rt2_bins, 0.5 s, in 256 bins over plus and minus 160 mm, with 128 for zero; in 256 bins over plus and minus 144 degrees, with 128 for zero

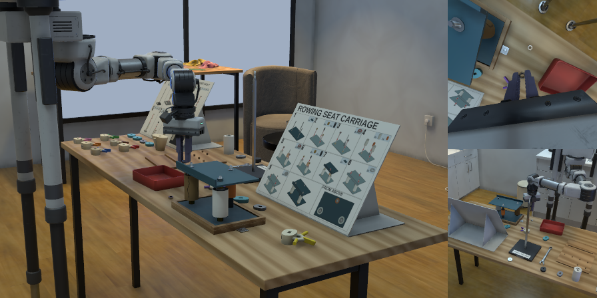R 486 -216 119, 0 0 -100, -64 77 0, 12. Base. Camera -299 -1731 539, 51 83 -23, 85 -52 0

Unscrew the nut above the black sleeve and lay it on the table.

0 127 129 61 128 128 128 240 128 128 128
